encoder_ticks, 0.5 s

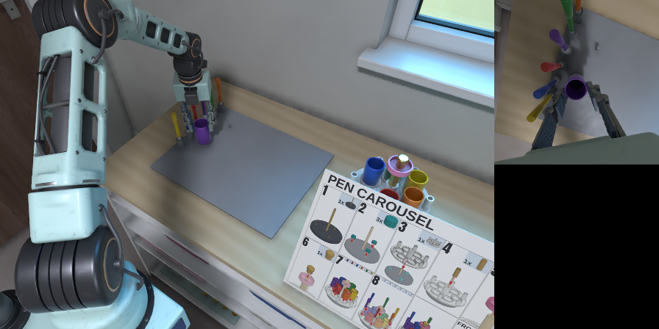R joints -40 52 -21 81 24 46 -23, 573 275 96, 8 4 -100, 57 -82 1, 46. Torso joints 340. Base. Camera -7 -331 822, 53 40 -74, 57 -82 -4
1591,2637,1807,2973,2316,2572,1783,46,340,0,0,2048

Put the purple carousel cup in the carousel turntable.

1601,2517,1726,3084,2329,2600,1824,43,340,0,0,2048
